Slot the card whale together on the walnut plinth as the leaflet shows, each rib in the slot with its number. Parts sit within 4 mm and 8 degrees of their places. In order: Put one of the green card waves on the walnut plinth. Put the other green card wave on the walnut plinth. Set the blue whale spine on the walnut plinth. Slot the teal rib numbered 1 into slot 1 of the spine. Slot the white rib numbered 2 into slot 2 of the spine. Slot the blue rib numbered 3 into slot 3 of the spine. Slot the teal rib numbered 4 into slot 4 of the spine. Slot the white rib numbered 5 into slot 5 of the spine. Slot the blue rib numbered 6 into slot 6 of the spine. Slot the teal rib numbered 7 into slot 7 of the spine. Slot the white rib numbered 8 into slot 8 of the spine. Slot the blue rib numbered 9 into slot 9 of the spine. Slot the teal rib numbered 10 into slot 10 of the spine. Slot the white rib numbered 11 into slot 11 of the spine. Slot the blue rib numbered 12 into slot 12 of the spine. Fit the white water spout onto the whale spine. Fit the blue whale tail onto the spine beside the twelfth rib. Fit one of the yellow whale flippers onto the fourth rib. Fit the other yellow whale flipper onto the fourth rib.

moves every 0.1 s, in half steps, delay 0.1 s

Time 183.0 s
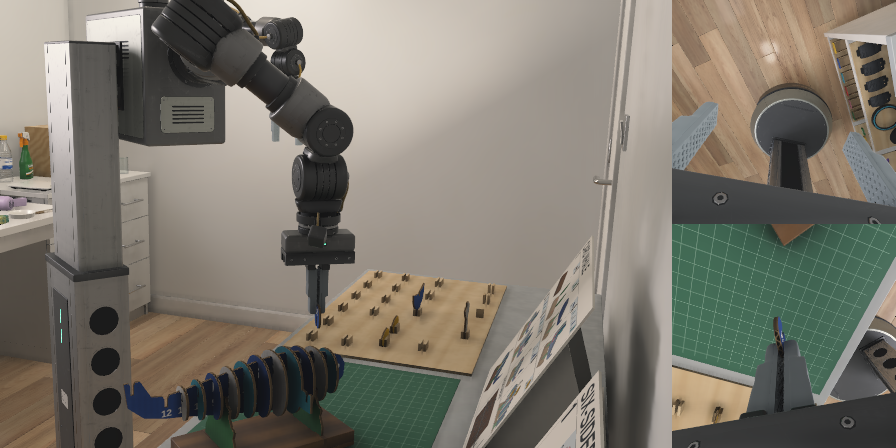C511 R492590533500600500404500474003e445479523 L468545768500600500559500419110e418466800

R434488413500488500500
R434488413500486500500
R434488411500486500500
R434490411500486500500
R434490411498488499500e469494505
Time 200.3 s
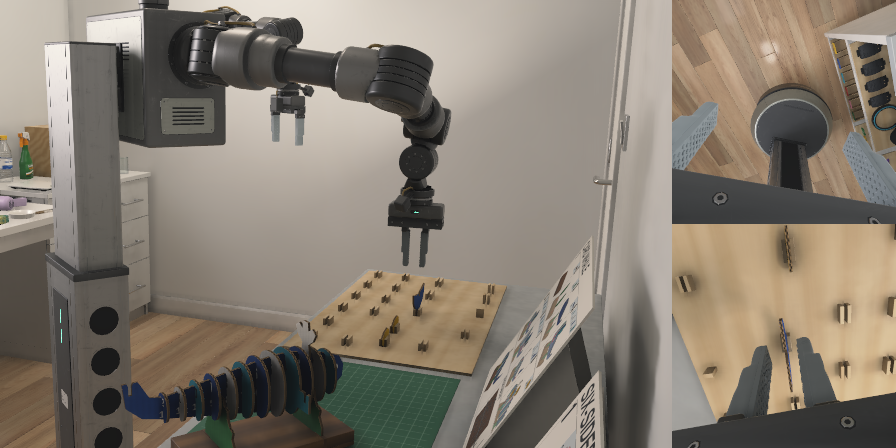C511 R546595633500600500403500526024e531500581 L468545768500600500559500419110e418466800

R524552562500512500500
R513554532
R505546510
R501526498
R499510497
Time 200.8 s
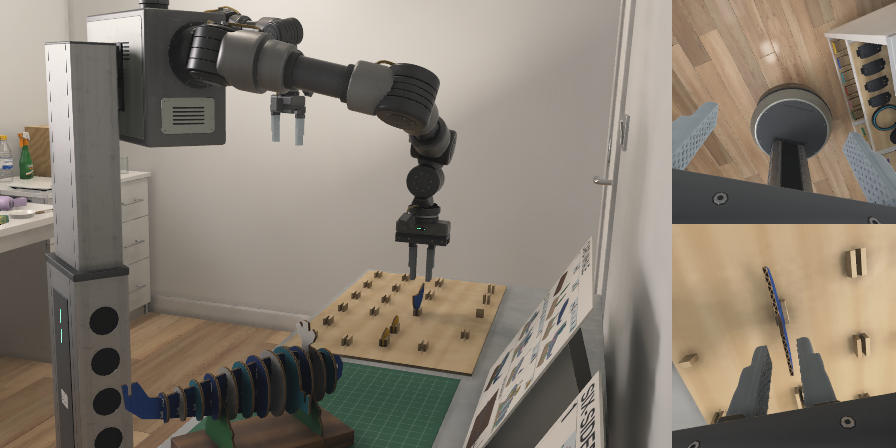C511 R550607642500600499405500531024e534507593 L468545768500600500559500419110e418466800

hold
hold
R500508500
R501520498
R501530498
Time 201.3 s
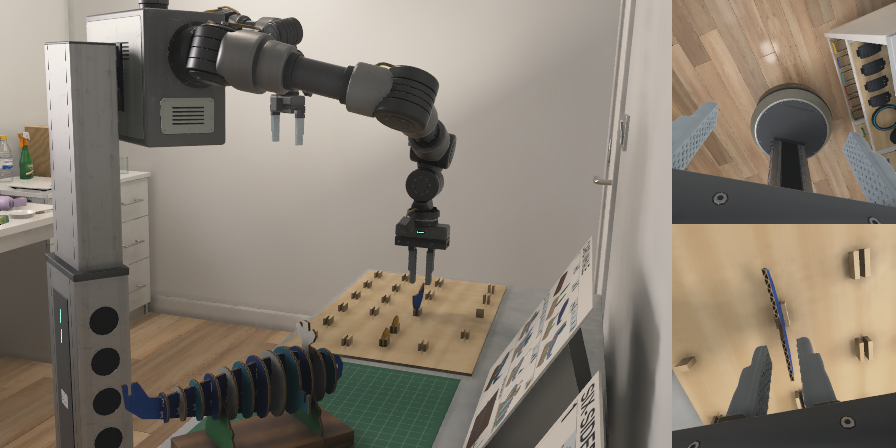C511 R550609642500600500405500531024e533508593 L468545768500600500559500419110e418466800

R500534500
R499530502
R498524499
R500512500
hold
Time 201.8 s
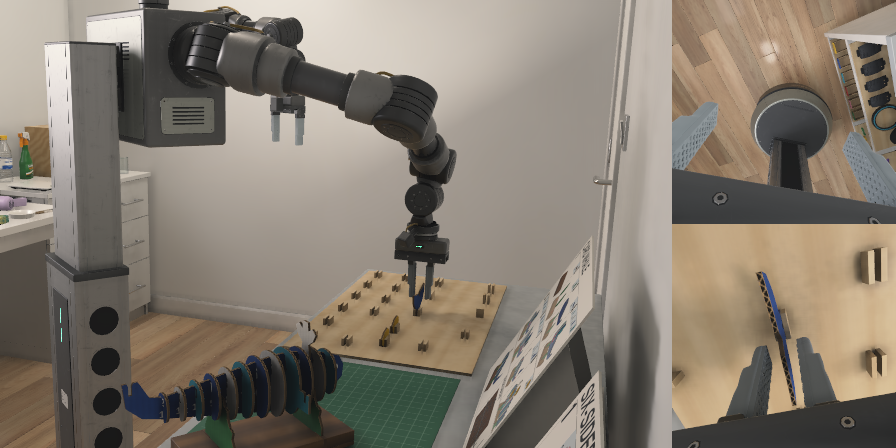C511 R550616642500600500405500531024e533512595 L468545768500600500559500419110e418466800

hold
R498500499500502500476
hold
R500500500500500500500
hold
hold
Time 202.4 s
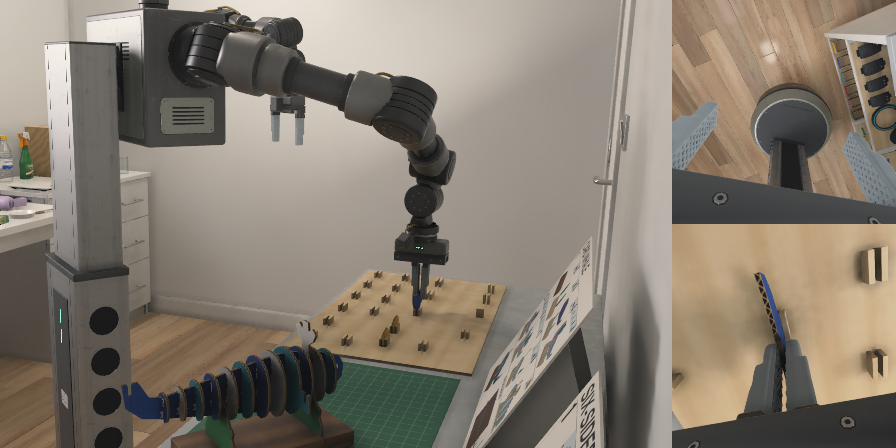C511 R550616642500600500405500532004e533512595 L468545768500600500559500419110e418466800

hold
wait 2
R500482500
R499462497
R492438487500498500500
R483426469500496500500
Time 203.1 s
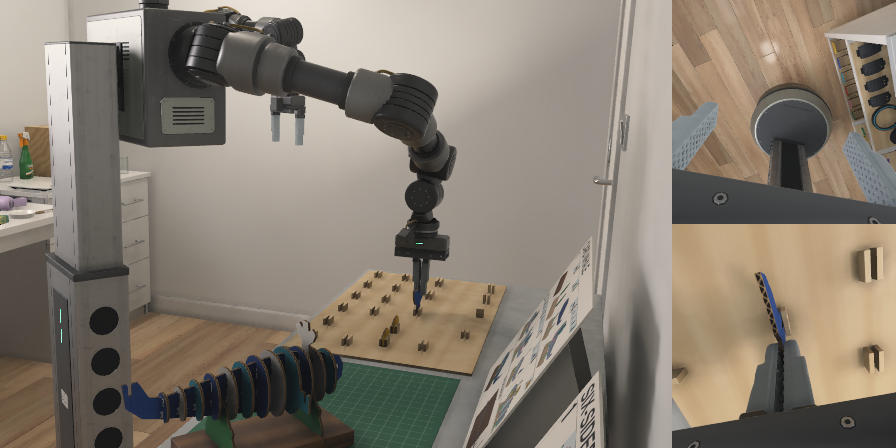C511 R550611641500600500405500531003e533508591 L468545768500600500559500419110e418466800

R471440440500492500500
R459462413499488502500e470466412
R451478400499486502500e460470405
R450484397499486502500
R448488401500486500500
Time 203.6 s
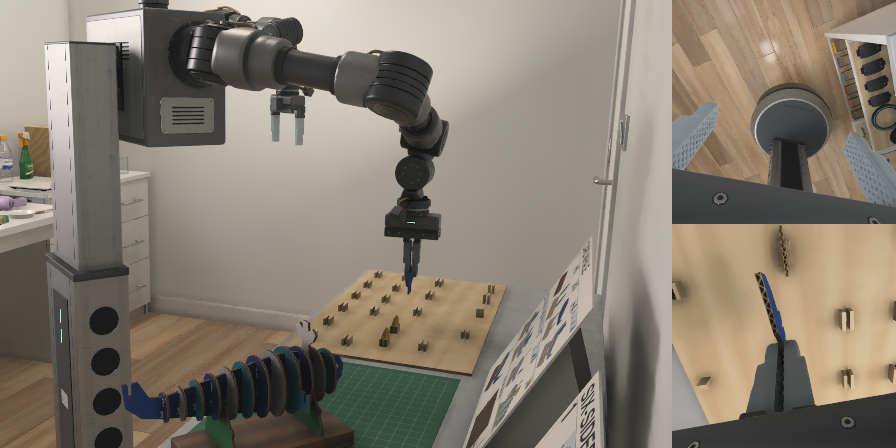C511 R540599622501600500403501522003e524500568 L468545768500600500559500419110e418467800

R448488401500486500500
R446486402500486500500
R444486400499486502500
R444486400499486502500
R446488402500486500500
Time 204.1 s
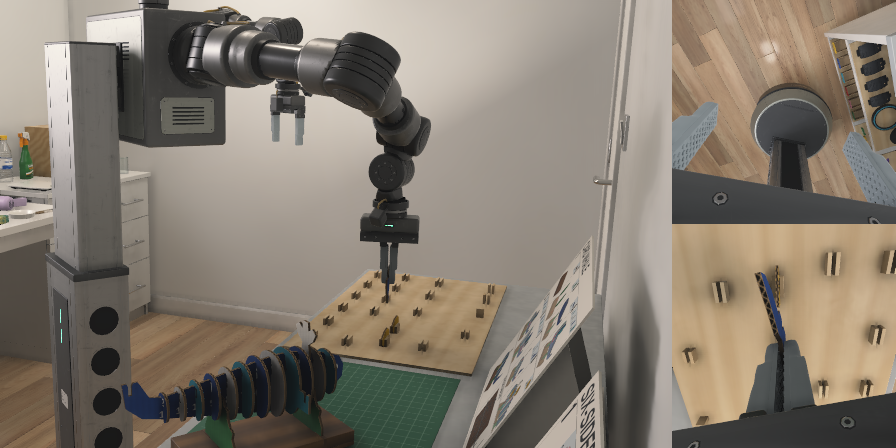C511 R526595596500600500400500510003e505493545 L468545768500600500559500419110e418467800

R445486404500486500500
R441486403500486500500e401468436
R441486403500486500500e393470442
R441486405502486501500
R439486404499488502500
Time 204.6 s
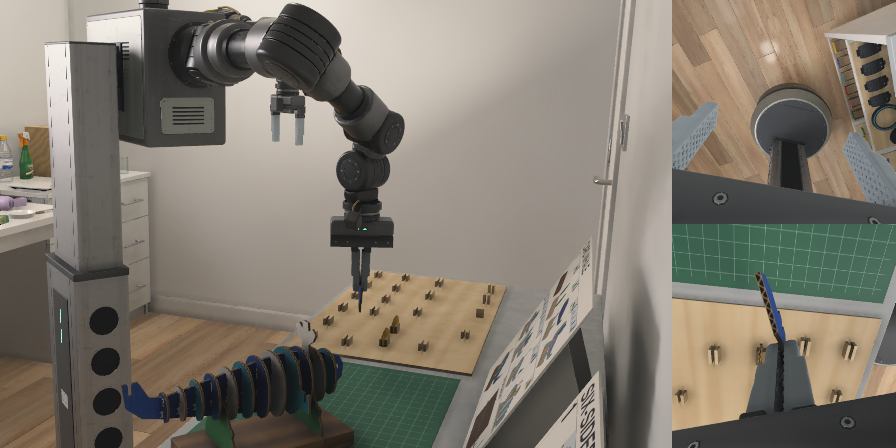C511 R511591570500600500400500496003e478485530 L468545768500600500559500419110e418466800

R439488404500488500500
R440486407500486500500
R438486406500486500500e402468485
R438486408500486500500e406474490
R436486407500486500500e411474496
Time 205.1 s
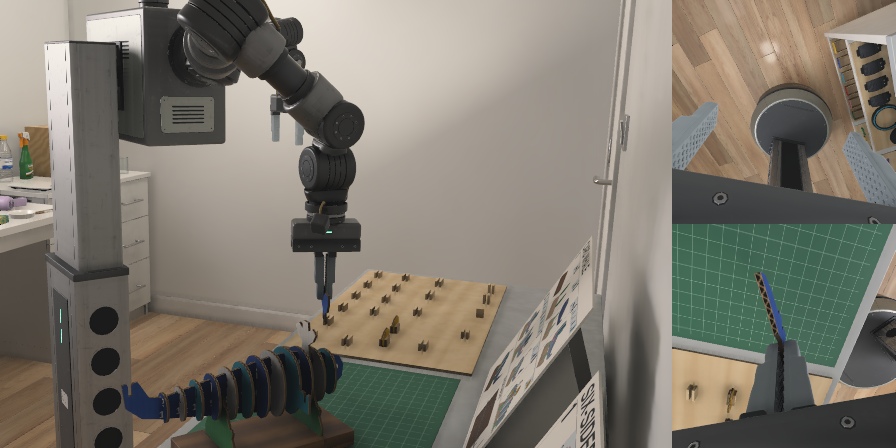C511 R495588545500600500401500484003e453476524 L468545768500600500559500419110e418466800

R436486407498486499500e422472502
R434488407498486499500e427472505
R435486409500486500500e437476507
R433486409500486500500
R433486411500486500500
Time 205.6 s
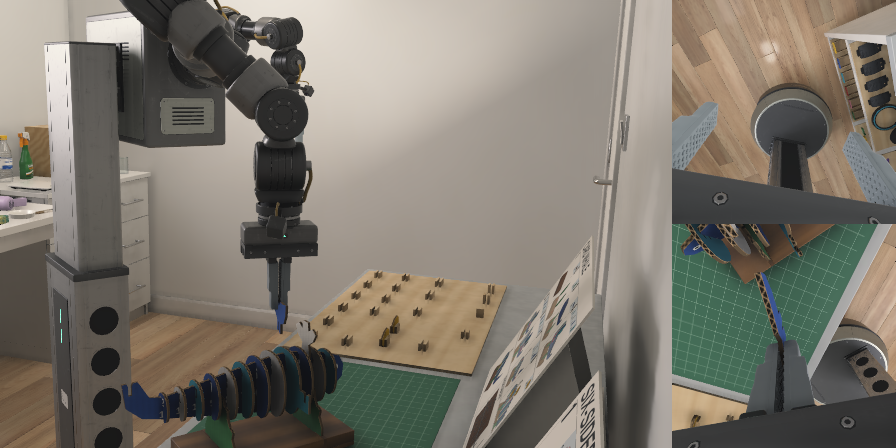C511 R478584521500600500404500472003e434469526 L468545768500600500559500419110e418466800

R434486411498486499500
R433486409498486499500
R431486408500486500500
R433486409500486500500
R434486411497486501500
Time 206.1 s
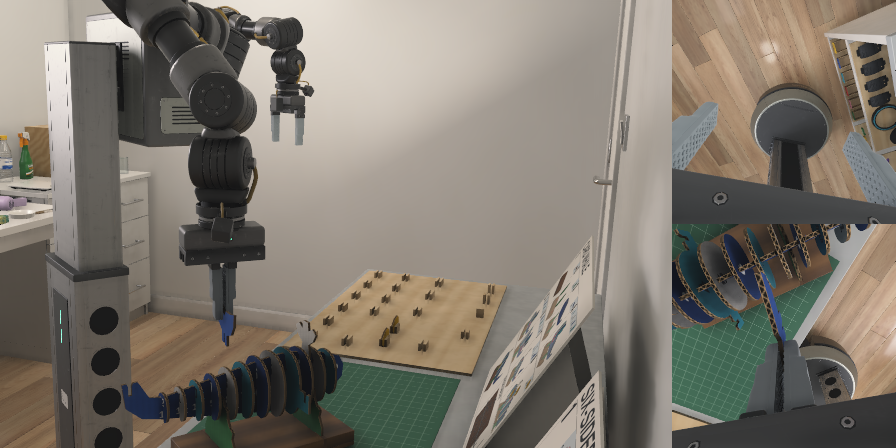C511 R460581496501600501409501459003e428466527 L468545768500600500559500419110e418466800

R433486409497486501500
R435486409500486500500
R434488411500486500500
R441492417498488499500
R459506445497492501500
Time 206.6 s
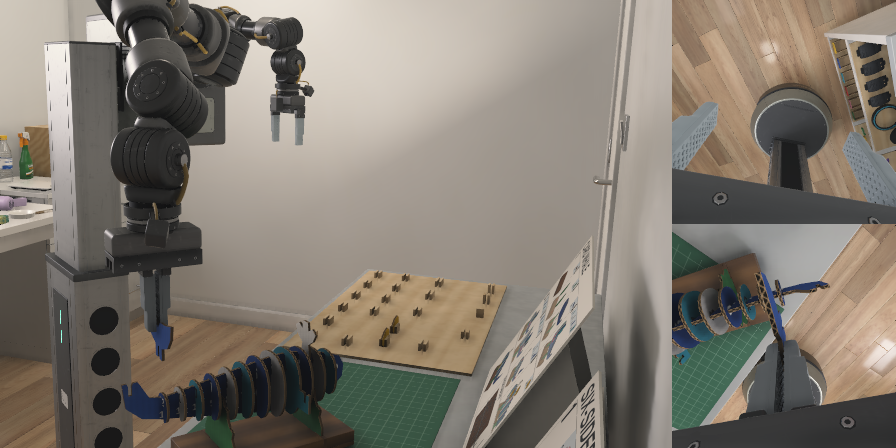C511 R443577473500600500415501448003e430472526 L468545768500600500559500419110e418466800

R482520473
R494518492
hold
R499502502500500500500
R499500502
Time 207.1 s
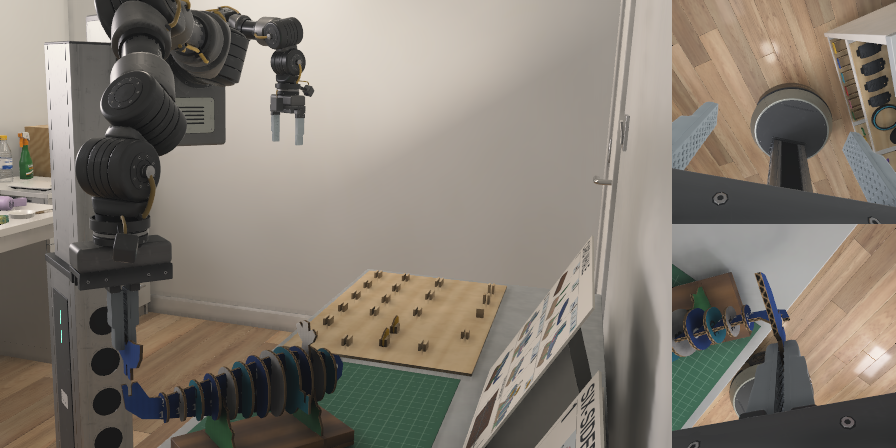C511 R439580467500600500416500446003e431477525 L468545768500600500559500419110e418466800

hold
R500506500
R502514501500498500500
R502520501
R500522500e494526498
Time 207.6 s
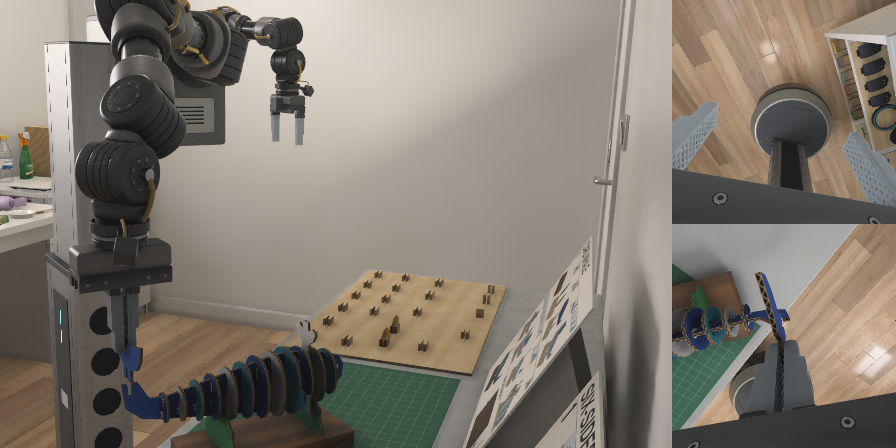C511 R439582467500600500416500445003e432479524 L468545768500600500559500419110e418466800

R500528500e496540499
R499534502e494542498
R500530500
R501520498
R501510498
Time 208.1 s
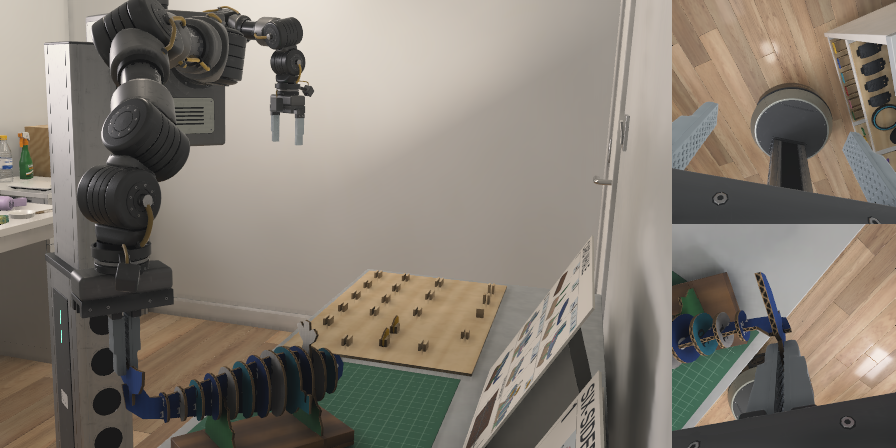C511 R439590467500600500416500445003e431487524 L468545768500600500559500419110e418467800

hold
hold
R499498502
hold
hold
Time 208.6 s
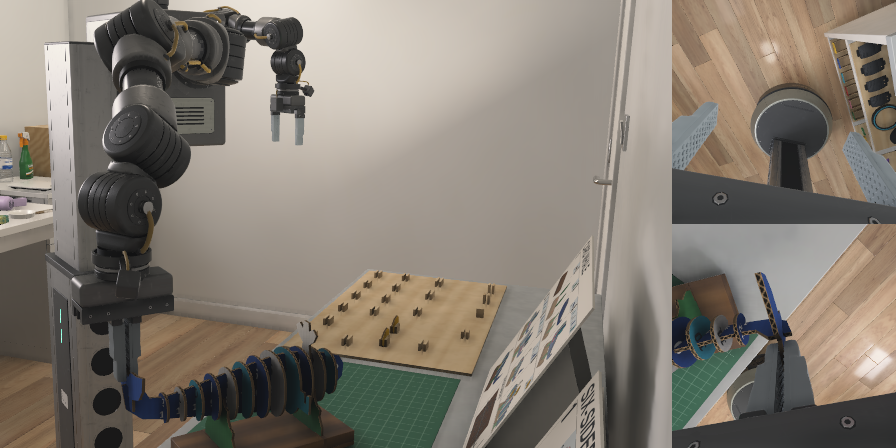C511 R439590467500600500416500445003e431488524 L468545768500600500559500419110e418467800

R500500500500500500517
hold
hold
hold
hold
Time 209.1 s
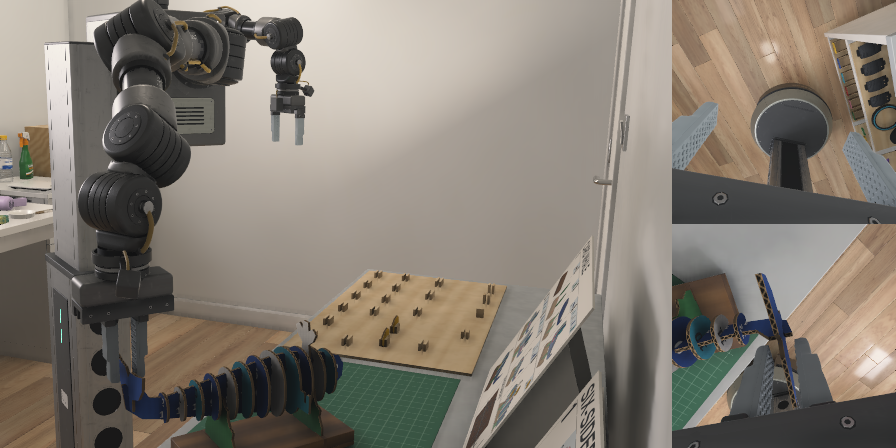C511 R439590467500600500416500445020e431488524 L468545768500600500559500419110e418467800

hold
R500484500e495494503
R502464501e489482503
R503446509500502500500
R513442523500504500504
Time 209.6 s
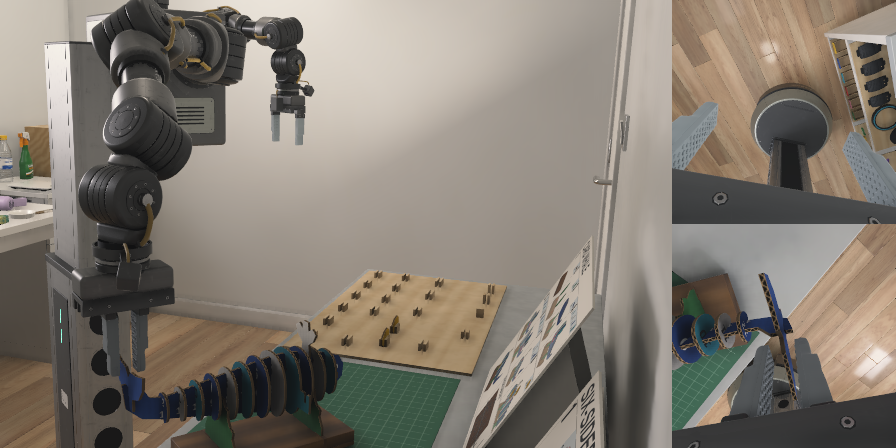C511 R439586467500600500416500445020e429483524 L468545768500600500559500419110e418467800

R534462551500510500500
R555494577502514501500
R566512589503516499500
R566518589501516498500
R564518588500516500500
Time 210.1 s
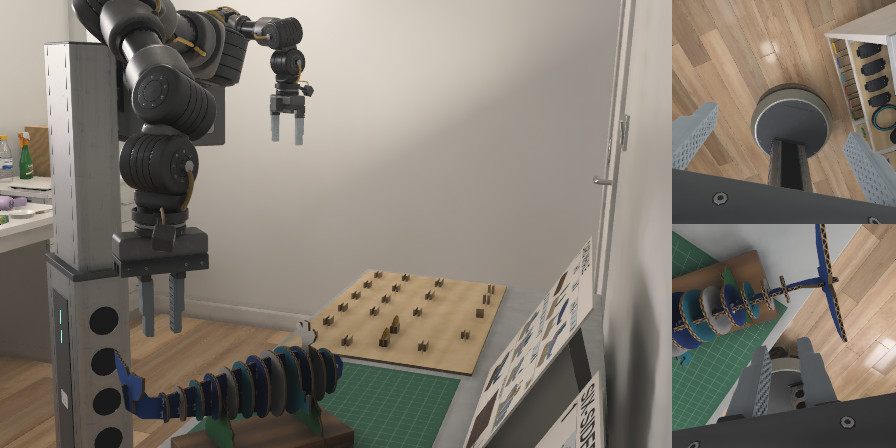C511 R451581484500600500411500454024e421475527 L468545768500600500559500419110e418467800

R566518589502516501500
R566518589503516499500e529488495
R565518591501516498500e540482494
R564518593500516500500
R565518591502516501500
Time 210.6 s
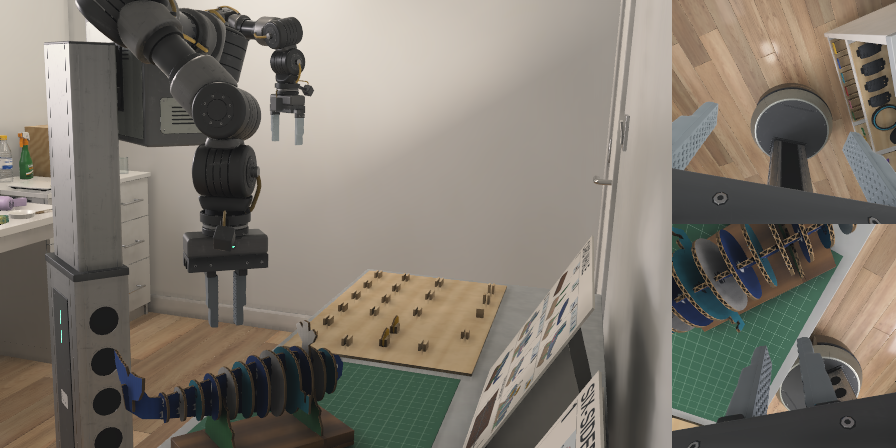C511 R468586507500600499405500468024e428473526 L468545768500600500559500419110e418466800

R564516588502516501500
R564518588500516500500
R563518590500516500500
R564518588500516500500e563536493
R566516589500516500500
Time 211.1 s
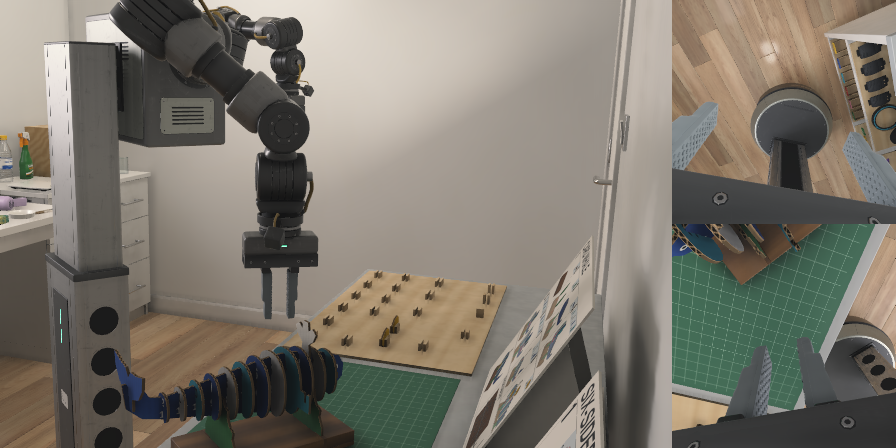C511 R485590531500600500402500482024e442480523 L468545768500600500559500419110e418466800

R565516591501516498500
R563518590502516501500
R564518588502516501500e595530512
R564516588500516500500e599532518
R562516592500516500500e605528526
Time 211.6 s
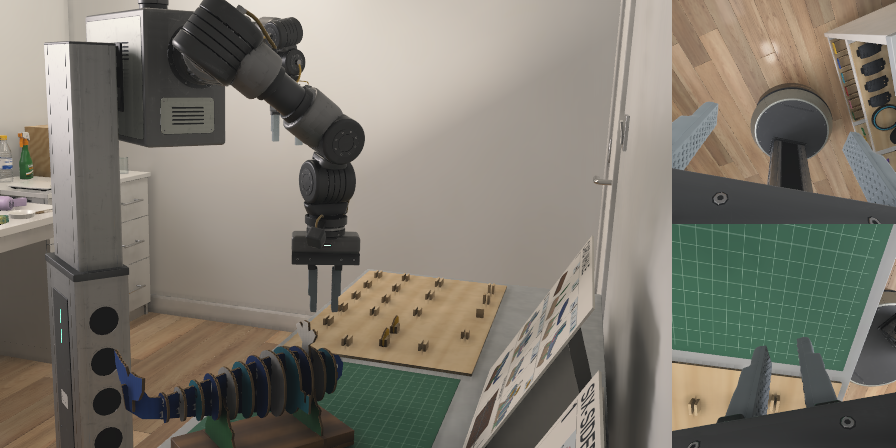C511 R502595555500600500400500497024e467489526 L468545768500600500559500419110e418467800

R560516593500516500500e613522539
R558518593500516500500e611522547
R556518594500516500500
R555516596500518500500
R550516597500516500500
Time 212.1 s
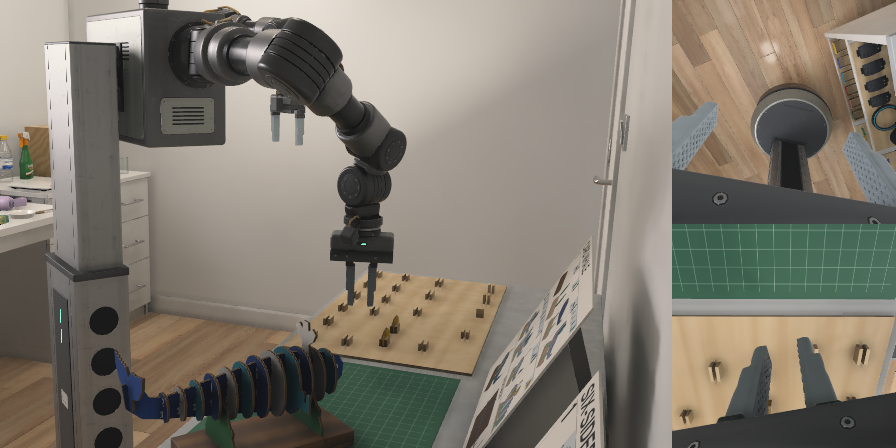C511 R518600579500600500401500512024e497493539 L468545768500600500559500419110e418466800

R550516597500516500500
R550516598501516498500
R548518598500516500500
R543524592500514500500e574512589
R539530580500512500500e561516585
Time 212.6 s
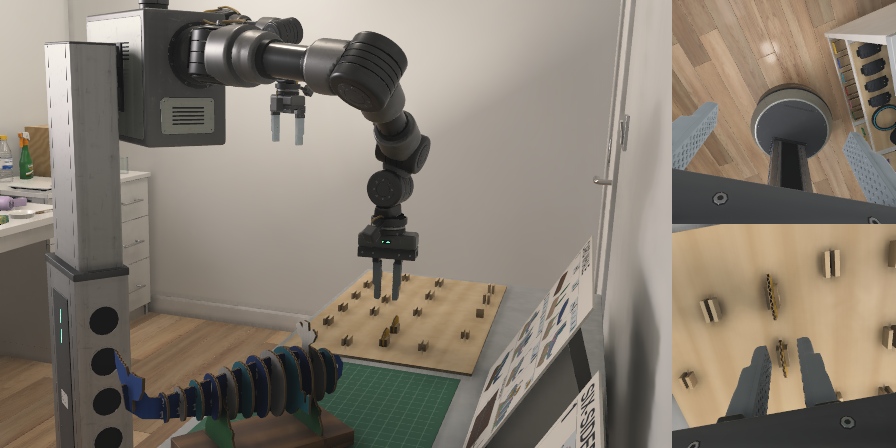C511 R531605605500600499404500527024e520497562 L468545768500600500559500419110e418466800

R524536548501508498500e536514556
R507538517
R498524499
R499508497502500501500
hold
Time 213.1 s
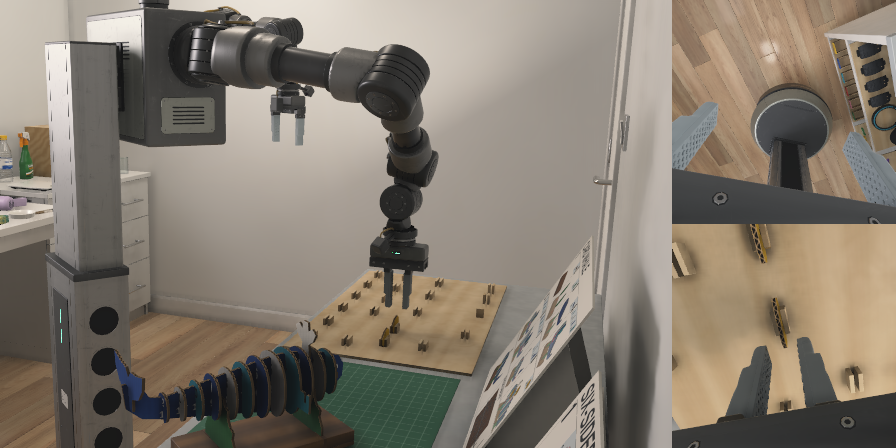C511 R535613614500600499405500531024e525500571 L468545768500600500559500419110e418466800

hold
R500500500
hold
R501506498
R500516500
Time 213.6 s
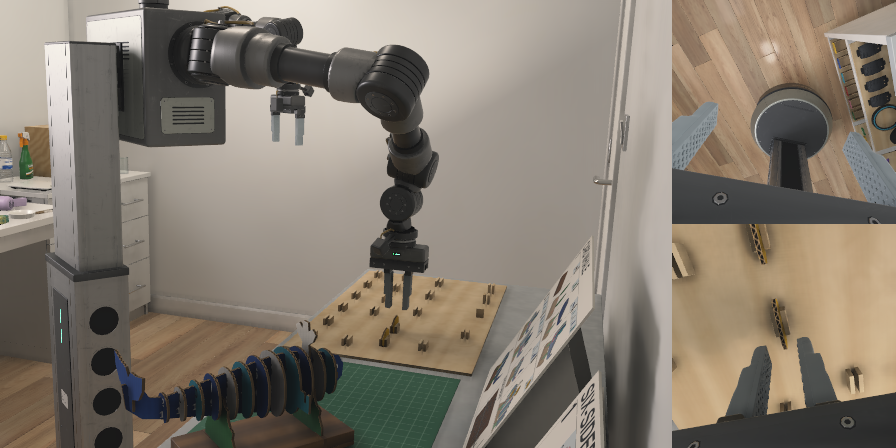C511 R535613614500600500405500531024e525500571 L468545768500600500559500419110e418466800

R500524500
R500528500
R499520502
R500510500
hold
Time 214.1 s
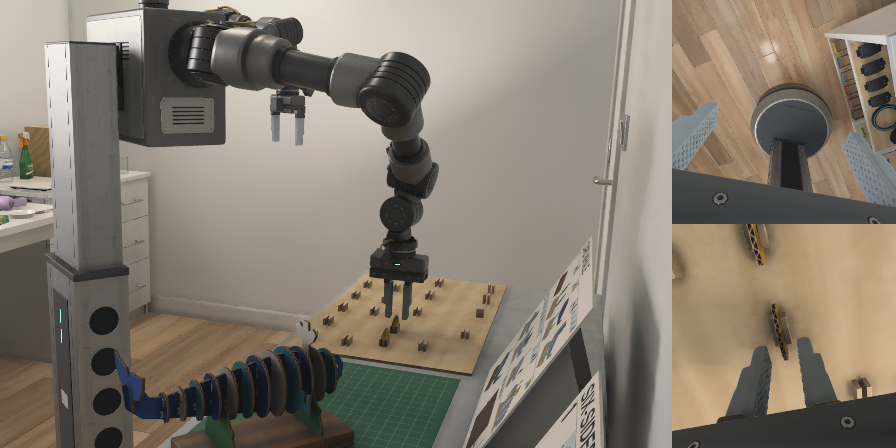C511 R535618614500600500405500531024e526503573 L468545768500600500559500419110e418466800

hold
R498498499500500500476
hold
hold
hold
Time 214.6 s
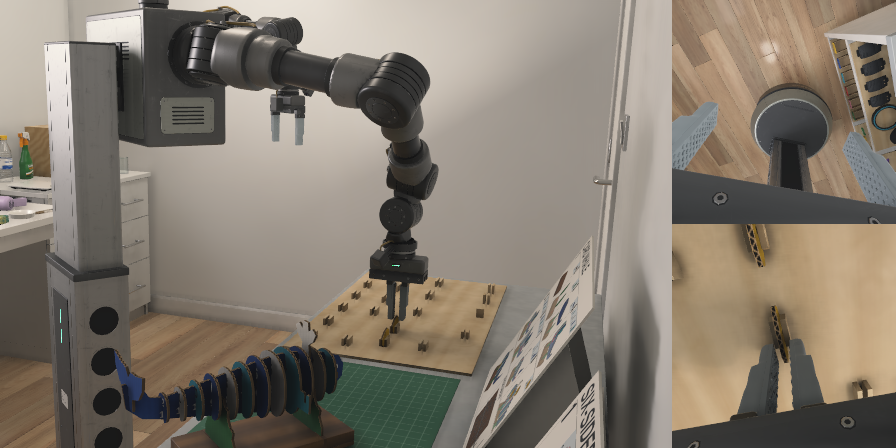C511 R535618614500600500405500531004e526503573 L468545768500600500559500419110e418466800

hold
hold
R500482500
R500462500
R496438488500502500500
R489422469500504500500
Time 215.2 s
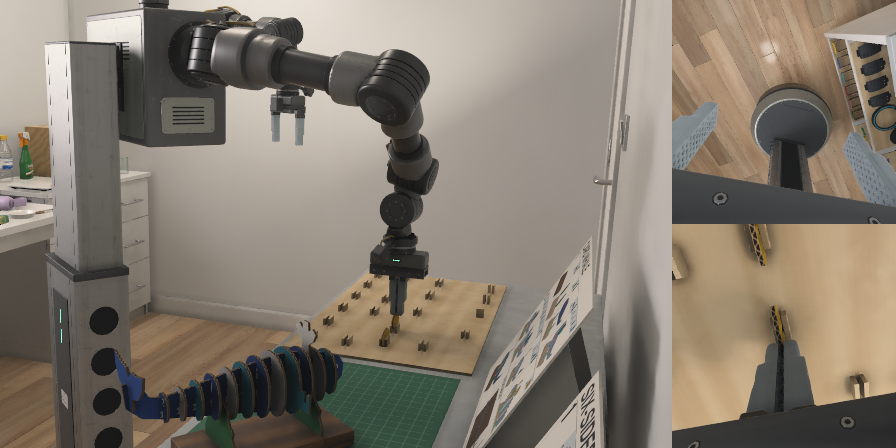C511 R535613613500600500405500531003e524499569 L468545768500600500559500419110e418466800

R481430437500510500500
R474448412500514500500
R468460397499516502500
R467468395499516502500
R468470393498516499500
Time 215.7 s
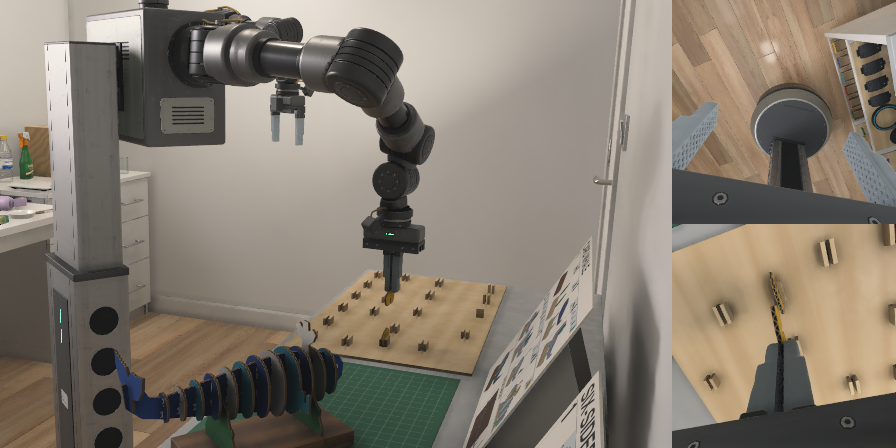C511 R529598594500600500409500542003e505493546 L468545768500600500559500419110e418466800

R467468395498516499500e394498425
R467468395500516500500e393504435
R467470395500516500500e397502447
R468470393500516500500e400500457
R469470395499516502500e410484466 Le500500500
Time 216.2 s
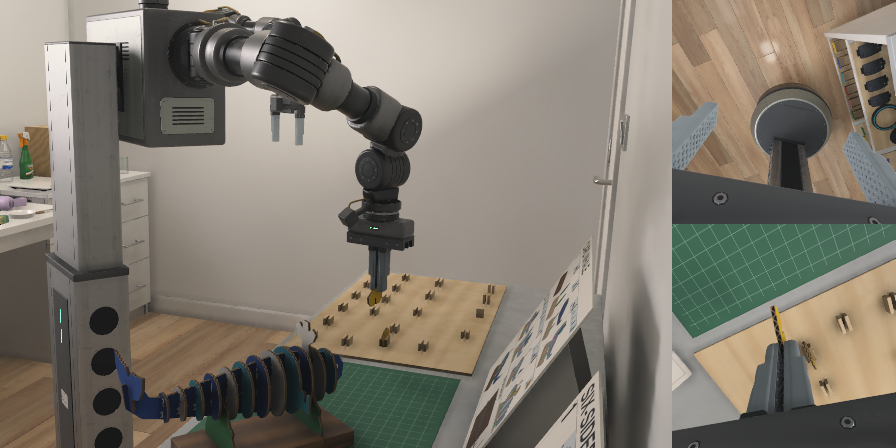C511 R521589565500600500416500554003e477493529 L468545768500600500559500419110e418466800

R469468395500516500500e422470474 Le500500500
R469466395498516499500e426468482
R469468395498516499500e437466488
R470470393498516499500e444456490
R470468393500516500500e453462495
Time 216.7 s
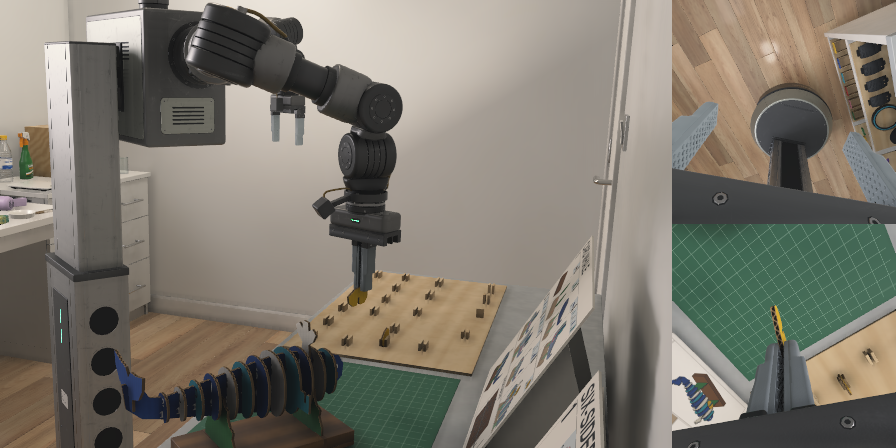C511 R513581537500600500425500566003e458484524 L468545768500600500559500419110e418466800

R470468393500516500500e459472497
R468470397498516499500e463480498
R469468395498516499500e473478500
R467468395499516502500e489484501
R469470395499516502500
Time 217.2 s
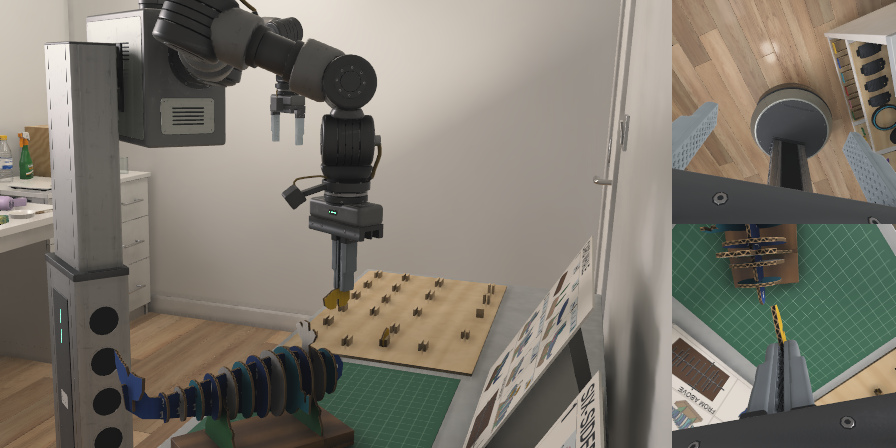C511 R504573509500600500435500576003e451478524 L468545768500600500559500419110e418466800

R469484395498516499500
R471504402498514499500
R479536430498510499500
R488568458
R497588482498502499500
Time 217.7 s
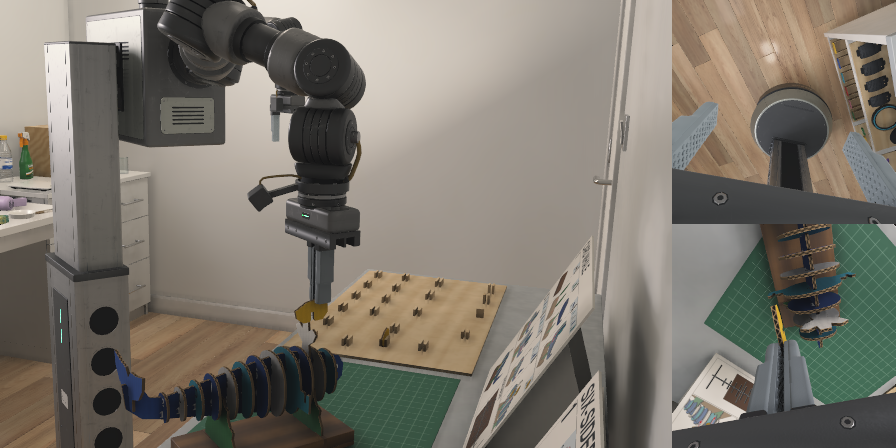C511 R497574486500600500445500583003e455482524 L468545768500600500559500419110e418466800

R501590496e517566499
R501574503e512556502
R501552503e513540500
R499526502499500502500
R499508502
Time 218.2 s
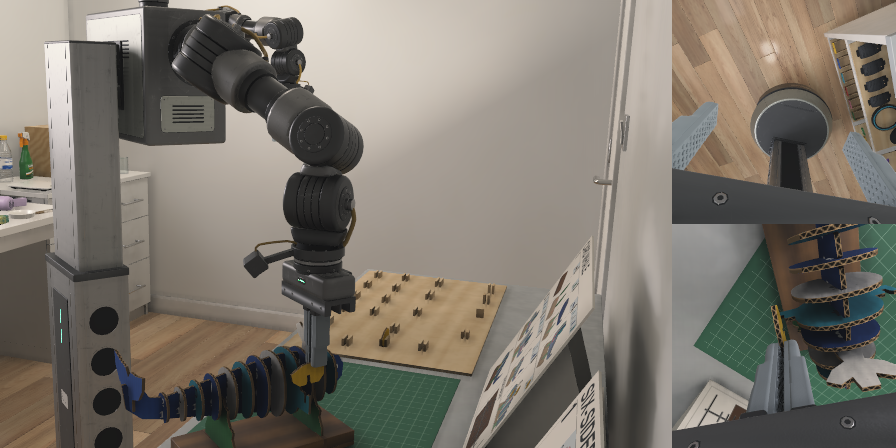C511 R497593485500600500445500584003e459494524 L468545768500600500559500419110e418466800

hold
hold
R500504500
R499512502
R499516502
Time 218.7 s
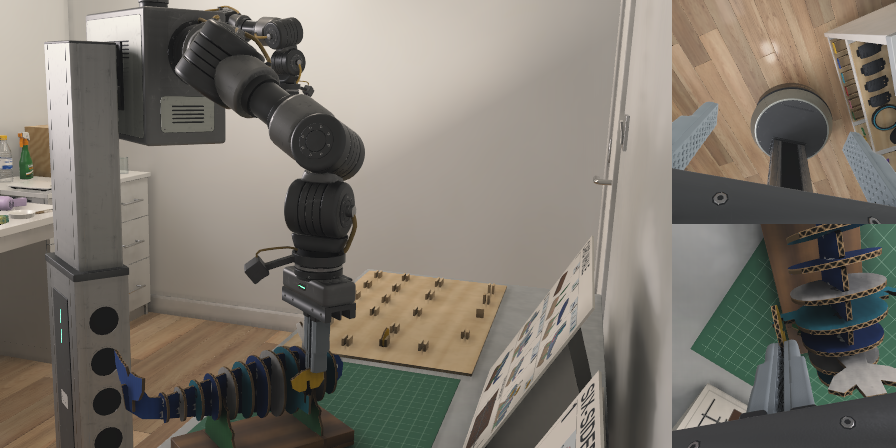C511 R497594485500600500445500584003e460495525 L468545768500600500559500419110e418466800

R500516500
R500522500
R500528500
R500526500
R500518500
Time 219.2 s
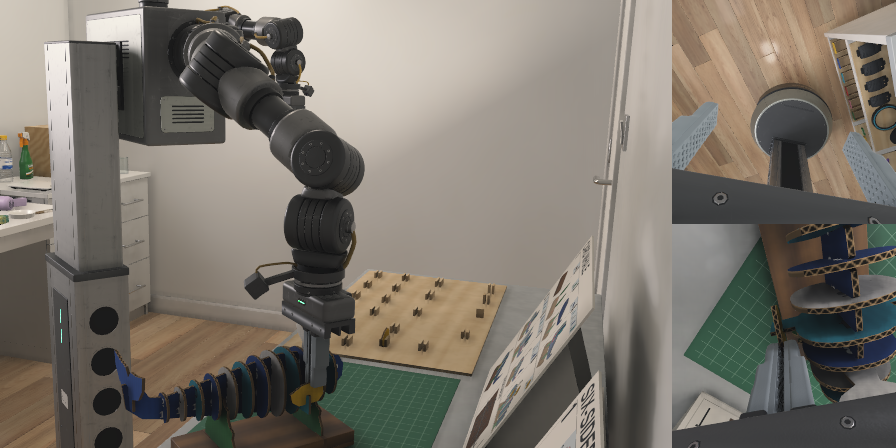C511 R497600485500600500445500584003e462500525 L468545768500600500559500419110e418466800

R497510501
hold
hold
hold
hold
